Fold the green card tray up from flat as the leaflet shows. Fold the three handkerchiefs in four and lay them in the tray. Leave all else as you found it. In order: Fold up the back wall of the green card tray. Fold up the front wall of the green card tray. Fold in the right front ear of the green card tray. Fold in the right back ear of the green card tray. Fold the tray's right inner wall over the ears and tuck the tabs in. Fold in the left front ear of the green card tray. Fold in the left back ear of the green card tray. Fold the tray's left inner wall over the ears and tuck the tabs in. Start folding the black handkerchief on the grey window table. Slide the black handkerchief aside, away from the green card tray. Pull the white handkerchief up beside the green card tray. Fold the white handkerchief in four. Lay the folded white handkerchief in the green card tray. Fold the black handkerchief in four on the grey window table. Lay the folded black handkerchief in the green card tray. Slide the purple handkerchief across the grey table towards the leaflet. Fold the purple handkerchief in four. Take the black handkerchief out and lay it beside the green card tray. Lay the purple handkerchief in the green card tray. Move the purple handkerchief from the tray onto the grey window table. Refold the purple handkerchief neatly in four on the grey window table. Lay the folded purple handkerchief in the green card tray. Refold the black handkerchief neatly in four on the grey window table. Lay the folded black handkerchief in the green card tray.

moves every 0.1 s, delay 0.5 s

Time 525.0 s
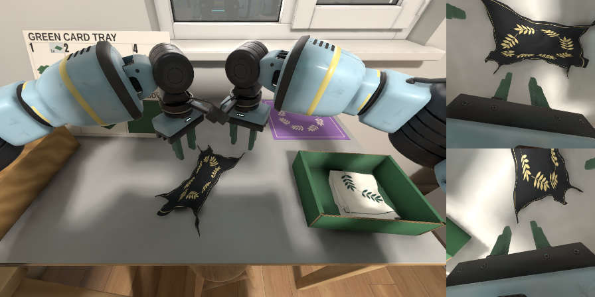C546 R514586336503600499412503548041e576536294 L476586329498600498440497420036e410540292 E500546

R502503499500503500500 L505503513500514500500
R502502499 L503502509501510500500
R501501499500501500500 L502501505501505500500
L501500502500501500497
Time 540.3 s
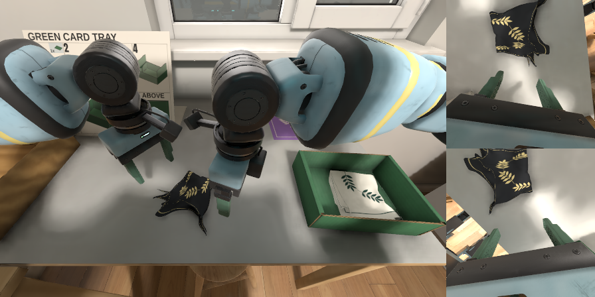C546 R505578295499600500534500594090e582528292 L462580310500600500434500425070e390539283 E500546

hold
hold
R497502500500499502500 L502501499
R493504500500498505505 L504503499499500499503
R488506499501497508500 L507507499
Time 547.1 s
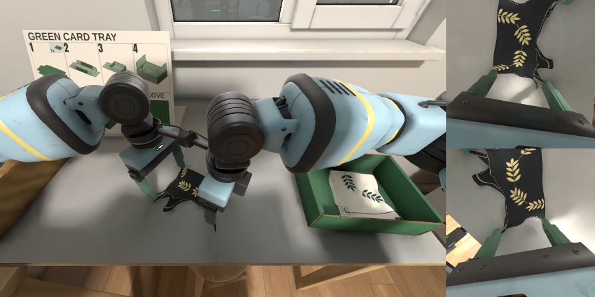C546 R498590295492600502541502591084e580539294 L466591310508599493453498412094e391548283 E500546

hold
hold
hold
R500502500 L500503500
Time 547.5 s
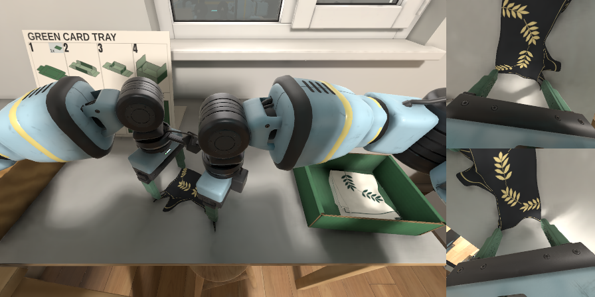C546 R499593297499600499543502590082e577539294 L467594311500600498457498410091e395547285 E500546

R500505500 L500505500
R500507500 L500508500
R500508500 L500510500
R500510500 L500511499
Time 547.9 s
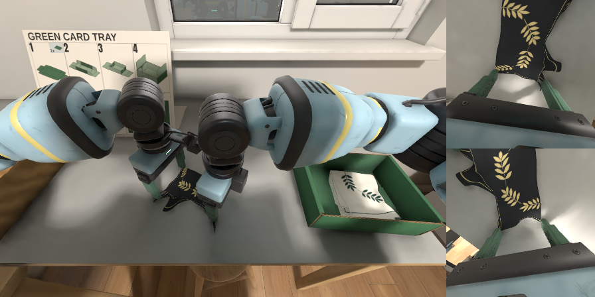C546 R499593297499600499544501590082e577539294 L467594311499600499457499410091e395547285 E500546

R500511500 L500512500
R500512500
hold
L500513500
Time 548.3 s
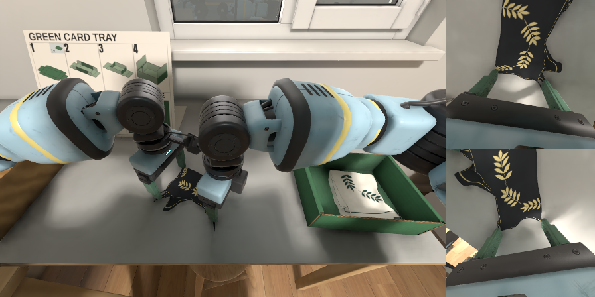C545 R499594297499600499544501590082e577540295 L467594312500600501457501410091e394548286 E500546

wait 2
L499508500
L499503500498500501493
L500500501
L500498502
L500501502
L500505501
L500506501
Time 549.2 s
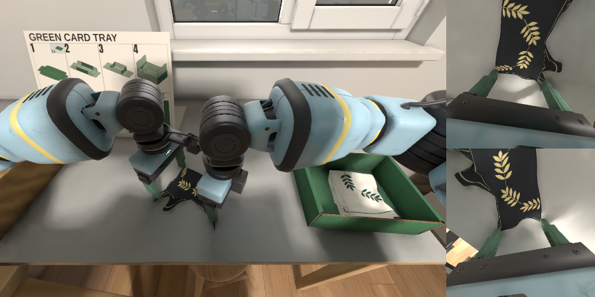C545 R499594297499600500544501590082e577540295 L467594312500600500457500410091e394548286 E500546

hold
L499505501499501500503
hold
hold
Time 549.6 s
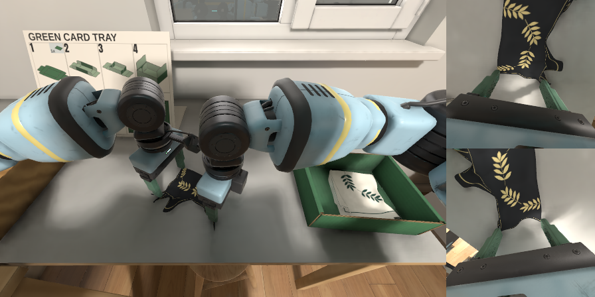C546 R499593297499600500544501590082e577540295 L467594312499600499457499410084e395548286 E500546

hold
hold
R500513500 L500506501
L500509501
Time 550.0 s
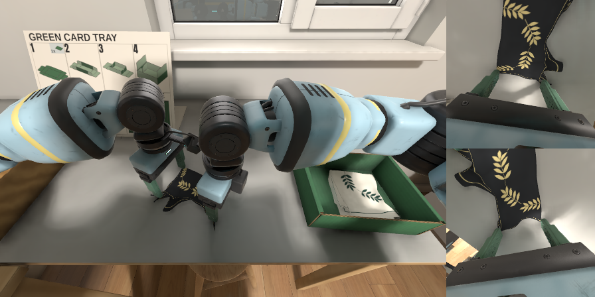C545 R499594297499600500544501590082e577540295 L467594312500600500456500410086e395548286 E500546

L499511501
R500514500 L499513501
L499514501
hold
R500515500
L499515501
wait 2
R501515500499500499503 L499515501498499501500
R502515499499499499500 L498516501
R504516499499498499506 L496516502498499501506
R507516499499497499500 L493516502498498502500
R509516499499497498506 L491517502498497502510
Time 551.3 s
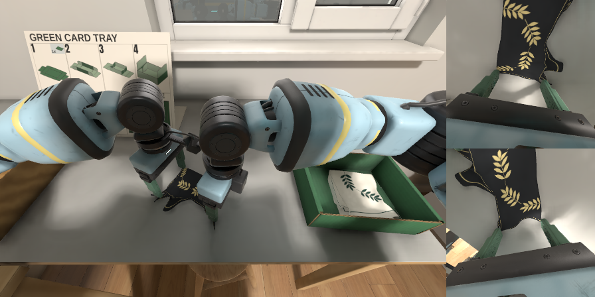C545 R499594298498600500544501590082e577540295 L467594313500600500456500410086e394549286 E500546

R510516499 L490517501
R510517498498497497506 L490517501498498502505
R511517498498497497500 L488517501
R511517498498498497504 L489517502498498503504
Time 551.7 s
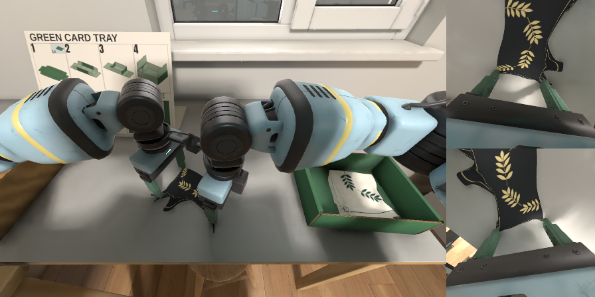C545 R499594297498600500543501590088e578540295 L467594313501600500456500410086e394549286 E500546

R510517498498498497500 L490517502499497503500
L491517501
hold
hold
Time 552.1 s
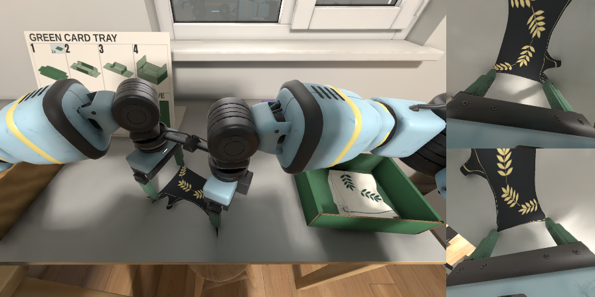C545 R501594297497600500540501592098e580541295 L465594313501600500458500409099e393549285 E500546

hold
R507516499498500496497 L493515502498499503497
R508514499497500495500 L492513502
R508512500497500495494 L492512503498500502497
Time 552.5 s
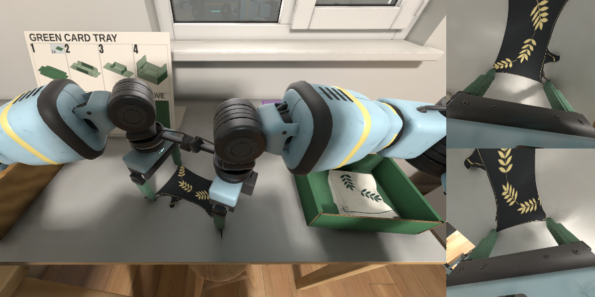C545 R503594296496600500536501593102e582541294 L463594313501600500460500408101e391549284 E500546

R507511502497499496500 L495511503
R505511503497499497495 L497511503499500503495
R504511503 L498510503499500503500
R503511503498499498497 L498510503498500502497
L499510503498500502490
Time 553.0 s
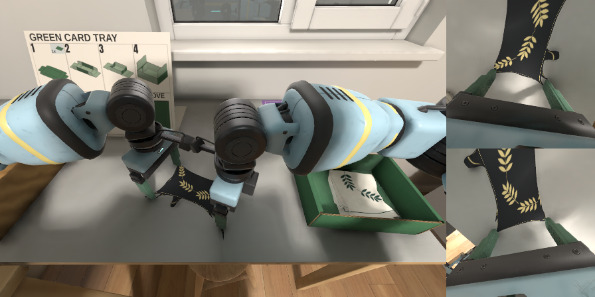C545 R504594296498600500536501593098e582541294 L463594313501600500460500408098e391549284 E500546

R502510502 L499510502498500502503
hold
hold
hold
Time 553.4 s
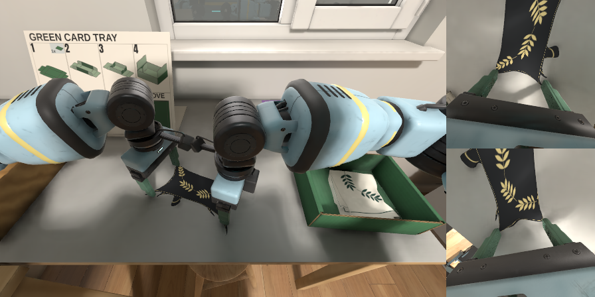C545 R505594297500600499535501594088e582540294 L462594314501600500459500409091e391549284 E500546

R502510502498500499503
hold
hold
hold
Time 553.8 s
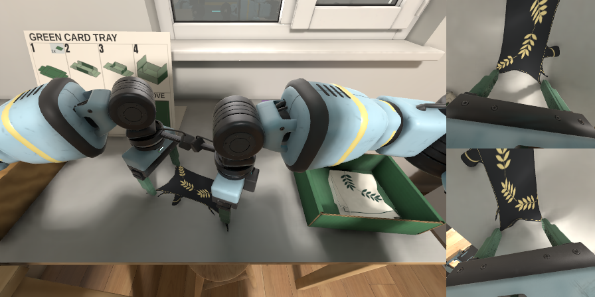C545 R505594297501600499535501594085e582540294 L463594314501600500458500409091e392549284 E500546

R502506501 L499507501
R501501501 L499504501
R498497502498503500500 L501500500
R494494501499507501503 L503496498499499501508
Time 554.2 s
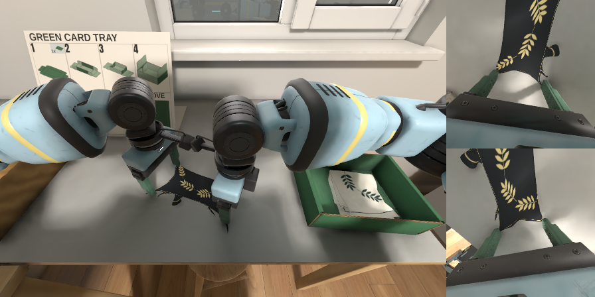C545 R505594297501600499535501594087e582540294 L463594314501600500458500409091e392549284 E500546

R492492500499510501500 L504493496499496501500
R492493500500511500500 L505492496498494502506
R493495501500509500500 L506495496498495501500
R495498501500506501500 L505498497499496501500
R497499501500503501500 L502499498
